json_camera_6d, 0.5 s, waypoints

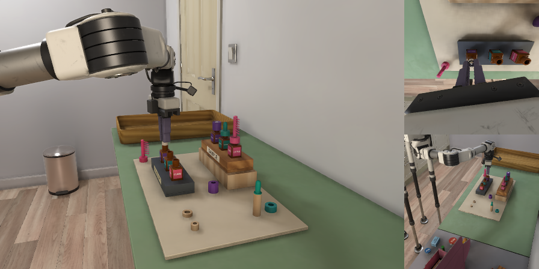R -108 8 883, 0 96 27, 53 23 -82, 11. Base. Camera 355, 0 -96 -27
{"arm": {"position": [-0.108, 0.008, 0.883], "rotation": [0.850, -0.145, 0.507, 0.527, 0.228, -0.819], "gripper": 0.011}, "base": [0.000, 0.000, 0.000]}

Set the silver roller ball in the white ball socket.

{"arm": {"position": [-0.109, 0.008, 0.883], "rotation": [0.854, -0.144, 0.500, 0.520, 0.230, -0.822], "gripper": 0.025}, "base": [0.000, 0.000, 0.000]}
